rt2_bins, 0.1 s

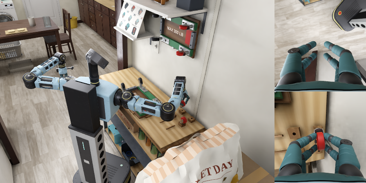R 412 -538 120, 19 -14 -97, 79 -57 24, 13, tips 18 -15 130, 19 15 130, -19 16 130, -19 -13 130. L 232 448 165, 0 0 -100, -75 -66 0, 19, tips 18 17 131, 19 -18 131, -19 -18 131, -19 17 131. Base. Camera -942 -756 1129, 75 34 -57, 41 -91 1

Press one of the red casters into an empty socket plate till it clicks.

0 126 150 134 129 130 129 255 128 126 130 128 130 132 128 129 132 128 126 132 128 128 128 128 128 128 213 128 128 128 128 128 128 128 128 128 128 128 128 128 128 128
